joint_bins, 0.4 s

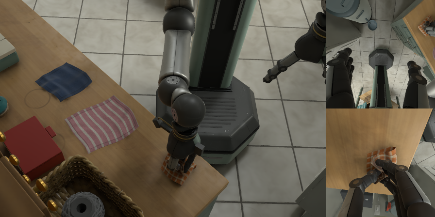R joints 36 -2 6 68 -30 -101 -120, 668 -220 831, 7 -1 -100, -82 58 -6, 0, tips 0 -7 145, 23 -2 145, 0 9 150, -23 -4 145. L joints 123 11 -119 89 -69 33 -104, 558 53 1080, 0 0 -100, 0 -100 0, 126, tips 0 76 145, 23 -74 147, 0 -74 147, -23 -74 147. Torso joints 757. Camera 1133 -310 1740, -58 4 -81, 0 100 5

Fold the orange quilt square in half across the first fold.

129 129 128 125 128 129 128 0 128 127 129 128 129 128 128 130 129 128 130 128 128 128 128 128 128 128 128 255 128 128 128 128 128 128 128 128 128 128 128 128 128
